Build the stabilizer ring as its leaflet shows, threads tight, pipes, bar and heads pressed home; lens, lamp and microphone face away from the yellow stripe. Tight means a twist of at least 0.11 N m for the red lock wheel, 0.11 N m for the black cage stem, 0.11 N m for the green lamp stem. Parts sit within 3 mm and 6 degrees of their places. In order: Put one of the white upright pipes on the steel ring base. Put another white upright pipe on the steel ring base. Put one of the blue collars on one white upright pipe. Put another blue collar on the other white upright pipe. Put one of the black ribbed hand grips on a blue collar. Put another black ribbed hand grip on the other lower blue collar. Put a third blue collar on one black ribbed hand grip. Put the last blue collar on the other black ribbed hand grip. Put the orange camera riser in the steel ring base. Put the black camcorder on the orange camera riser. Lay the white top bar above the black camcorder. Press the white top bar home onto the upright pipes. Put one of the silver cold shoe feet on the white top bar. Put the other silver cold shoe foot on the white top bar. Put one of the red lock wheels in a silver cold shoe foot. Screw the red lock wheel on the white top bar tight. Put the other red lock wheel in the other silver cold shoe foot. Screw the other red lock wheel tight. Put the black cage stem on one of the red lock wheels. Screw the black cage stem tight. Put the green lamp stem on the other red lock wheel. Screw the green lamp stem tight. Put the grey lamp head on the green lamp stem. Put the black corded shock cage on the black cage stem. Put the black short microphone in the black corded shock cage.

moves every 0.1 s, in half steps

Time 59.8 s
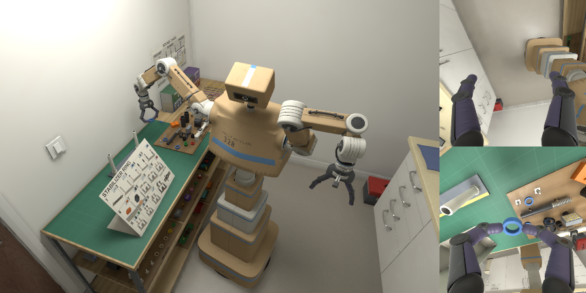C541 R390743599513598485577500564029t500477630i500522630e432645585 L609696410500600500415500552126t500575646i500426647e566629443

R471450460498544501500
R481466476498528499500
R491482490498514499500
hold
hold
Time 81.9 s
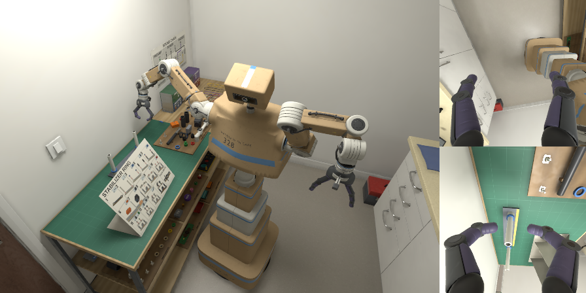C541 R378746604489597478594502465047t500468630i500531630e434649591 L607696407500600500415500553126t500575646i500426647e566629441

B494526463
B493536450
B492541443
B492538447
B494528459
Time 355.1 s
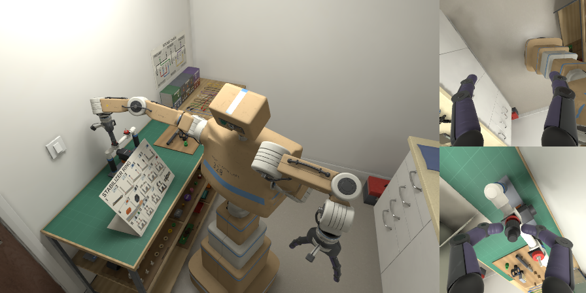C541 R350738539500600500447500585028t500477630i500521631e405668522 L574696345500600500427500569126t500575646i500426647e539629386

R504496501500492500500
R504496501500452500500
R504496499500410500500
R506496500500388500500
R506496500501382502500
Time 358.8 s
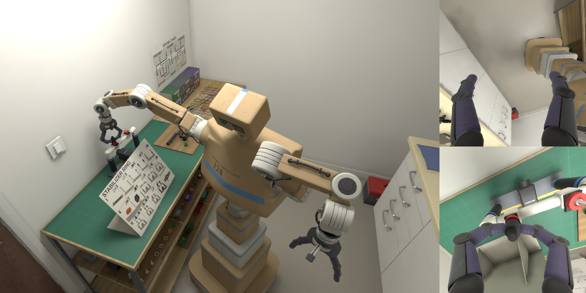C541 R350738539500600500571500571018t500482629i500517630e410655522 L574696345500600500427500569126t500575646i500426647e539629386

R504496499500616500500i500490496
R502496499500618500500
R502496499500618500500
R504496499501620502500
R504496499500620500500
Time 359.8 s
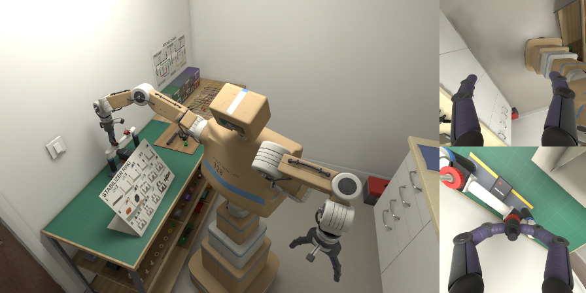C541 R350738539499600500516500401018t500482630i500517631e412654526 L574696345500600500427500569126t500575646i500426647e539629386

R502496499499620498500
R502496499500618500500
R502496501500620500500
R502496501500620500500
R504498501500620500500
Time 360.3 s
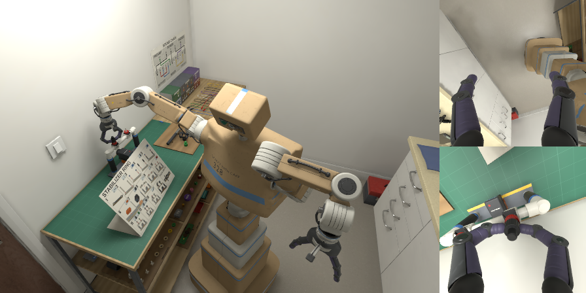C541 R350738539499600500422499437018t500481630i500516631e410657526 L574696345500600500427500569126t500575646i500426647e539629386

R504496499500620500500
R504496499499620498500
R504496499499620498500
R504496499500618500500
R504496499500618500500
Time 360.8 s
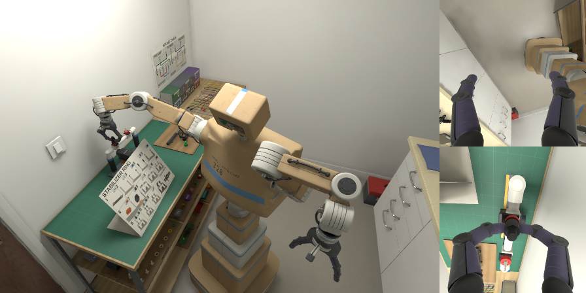C541 R350738539500600500404500527018t500481630i500516631e408663525 L574696345500600500427500569126t500575646i500426647e539629386

R504496499500618500500
R504496499500610500500
R504496499500570500500
hold
hold
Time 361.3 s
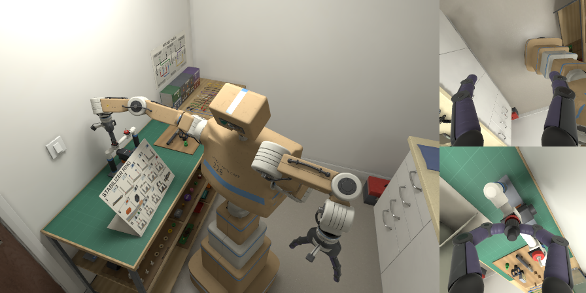C541 R350738539500600500448500585018t500481630i500516631e405668522 L574696345500600500427500569126t500575646i500426647e539629386

hold
Rt500503499i500496498
Rt500501500i500499500
Rt500498500i500502500
Rt500495500i500504500
Rt500495500i500504499
R504498501500500500500t500497500
Ri500503500
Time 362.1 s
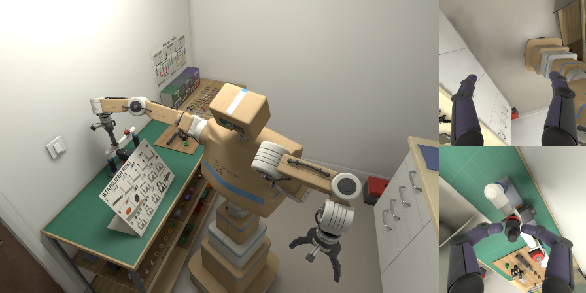C541 R350738539500600500447500585028t500476630i500521630e405668522 L574696345500600500427500569126t500575646i500426647e539629386

hold
R506496500501474502500t500501500i500501500
R506496498501430502500
R504496499500396500500
R504496499500384500500
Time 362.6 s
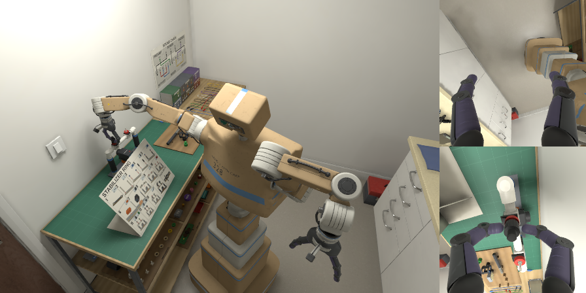C541 R350738539500600500417500556029t500477630i500522631e407665524 L574696345500600500427500569126t500575646i500426647e539629386

R504496499500384500500
R504496501500384500500
R506496500500382500500
R506496498501384502500
R504496499501384502500
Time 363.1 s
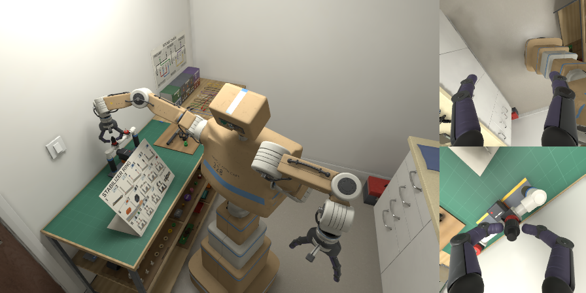C541 R350738539500600500415500447028t500477630i500522631e410659526 L574696345500600500427500569126t500575646i500426647e539629386

R504496501500384500500
R504496501500382500500
R502496501501382502500
R502496499501384502500
R504496499500384500500
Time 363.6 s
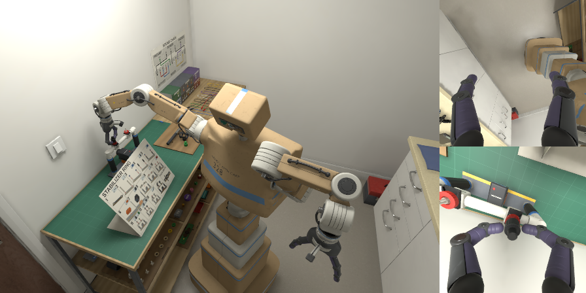C541 R350738539500600500504500400028t500477630i500522631e411655526 L574696345500600500427500569126t500575646i500426647e539629386

R504496501500386500500
R504496501500386500500
R504496501500382500500
R504496501500384500500
R504496501499382502500
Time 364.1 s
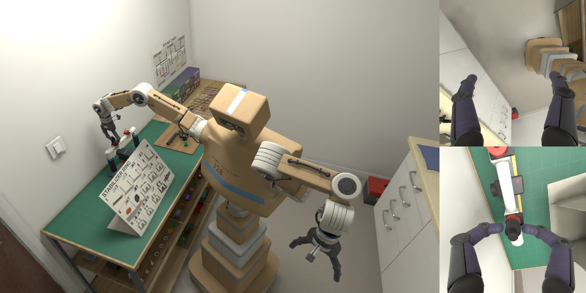C541 R350738539500600500588500452028t500477630i500522631e412653524 L574696345500600500427500569126t500575646i500426647e539629386

R502496499499382502500
R502496499500382500500
R504496499500386500500
R504496501500386500500
R504496501499384502500
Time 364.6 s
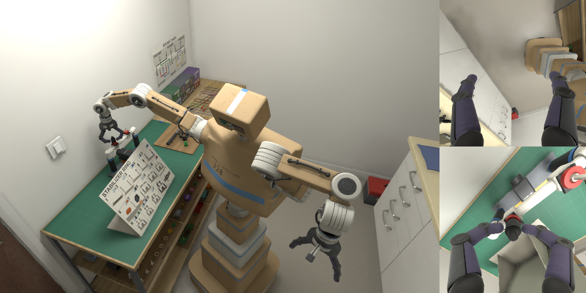C541 R350738539500600501585500553028t500477630i500522631e411654522 L574696345500600500427500569126t500575646i500426647e539629386

R502496501498382501500
R504496499500384500500
R504496501500382500500e488528501
R504496499500382500500
R504498501500410500500t500505500i500495500
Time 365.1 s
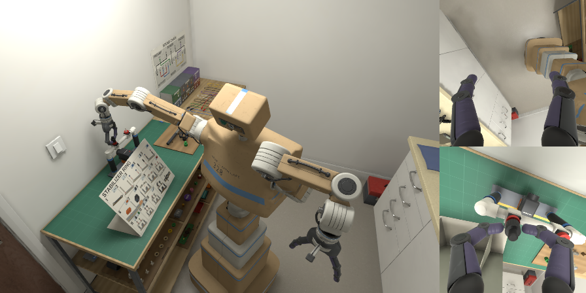C541 R350738539500600501507499600028t500477630i500522631e409658521 L574696345500600500427500569126t500575646i500426647e539629386

R504498501498454501500
R504496499498488501500i500495500
Rt500498500i500495500
Rt500500499i500497499
Rt500503498i500494497
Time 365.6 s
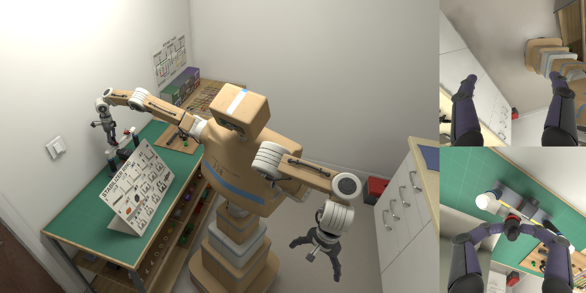C541 R350738539500600500486500599022t500479630i500518631e408660522 L574696345500600500427500569126t500575646i500426647e539629386

Rt500505497i500493496
Rt500502499i500496498
Ri500497498
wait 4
R504494499
hold
hold
R504496499500546500500
R503496497500592500500
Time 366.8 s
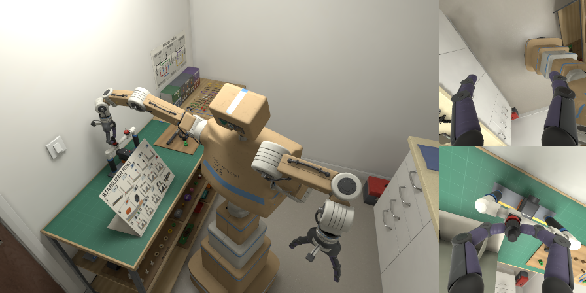C541 R350738539500600500497500600021t500481630i500518630e408659522 L574696345500600500427500569126t500575646i500426647e539629386

R504496499500616500500t500502499i500495498
R504496499500616500500t500502500i500494498
R506496498500620500500t500503499i500493497
R505496497500620500500t500503499i500492497
R503496497502620499500t500504498i500491496
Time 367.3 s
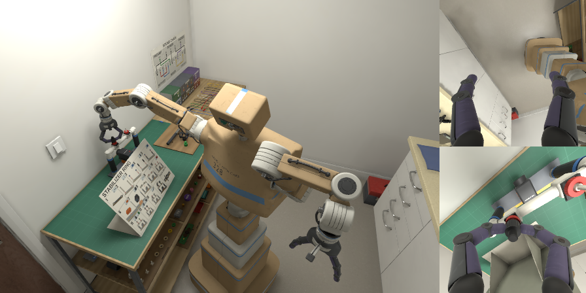C541 R350738539500600499590500544019t500482629i500518630e411655522 L574696345500600500427500569126t500575646i500426647e539629386

R503496497502618499500i500490496
R503496497500618500500
R503494495501618502500
R501494496502620499500i500491496
R501496496502618499500
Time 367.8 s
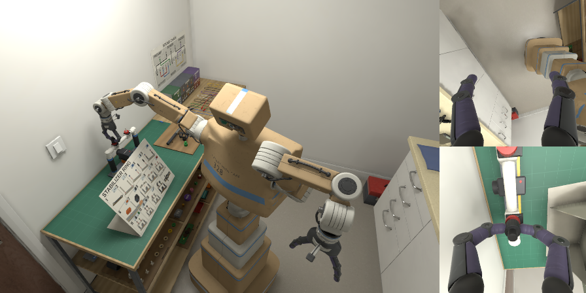C541 R350738539500600500583500444018t500482629i500517630e412653524 L574696345500600500427500569126t500575646i500426647e539629386

R501496496500618500500
R499496498500618500500
R499496498500620500500
R499496498500620500500
R501496498500616500500
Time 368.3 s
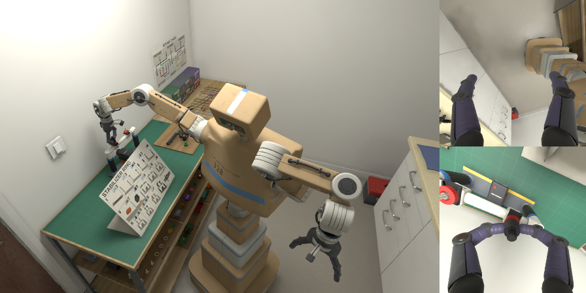C541 R350738539499600499494499400018t500481629i500516630e411655526 L574696345500600500427500569126t500575646i500426647e539629386

R502496499500616500500
R502496499500620500500
R502496499499620498500
R502496499499620498500
R502496499500620500500e490518492
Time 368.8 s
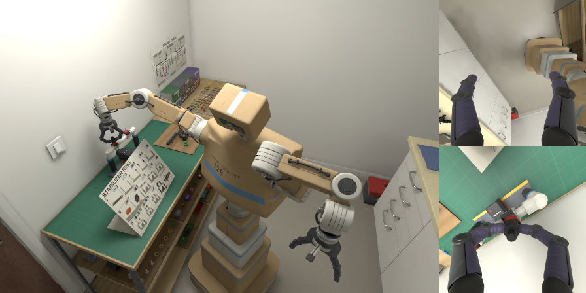C541 R350738539500600500415500447018t500481630i500516630e409660526 L574696345500600500427500569126t500575646i500426647e539629386

R502496501500618500500
R502496501500620500500
R502496501500616500500
R504496501500618500500
R504496501500616500500
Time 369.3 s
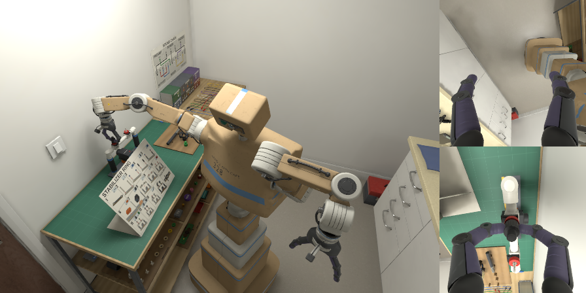C541 R350738539500600500416500555018t500481629i500516630e407665524 L574696345500600500427500569126t500575646i500426647e539629386

R504496499500612500500
R504496499500574500500
hold
R506496498500504500500
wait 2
Rt500504498i500494497
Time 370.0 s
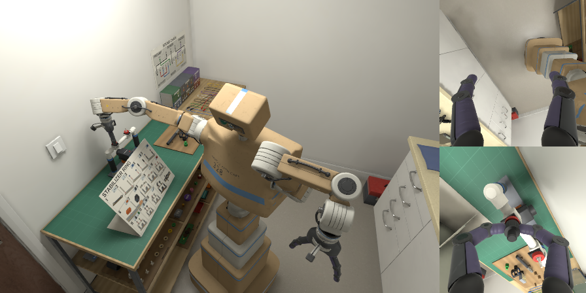C541 R350738539500600500447500585019t500481629i500516630e405668522 L574696345500600500427500569126t500575646i500426647e539629386

Rt500501499i500498499
Rt500499500i500501500
Rt500496500i500503500
R504496499t500495500i500504500
hold
Rt500499500
Ri500502500
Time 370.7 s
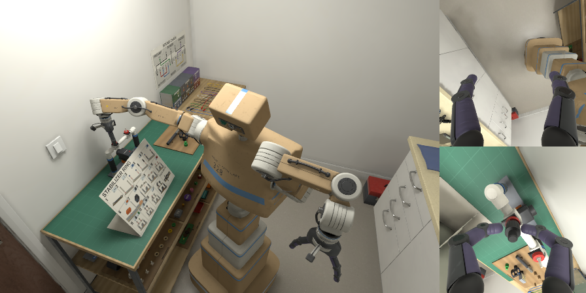C541 R350738539500600500447500585028t500476629i500521630e405668522 L574696345500600500427500569126t500575646i500426647e539629386

R504496501500492500500
R504496501500454500500
R506496498500412500500
R506496498500388500500t500500501
R504496501501382502500
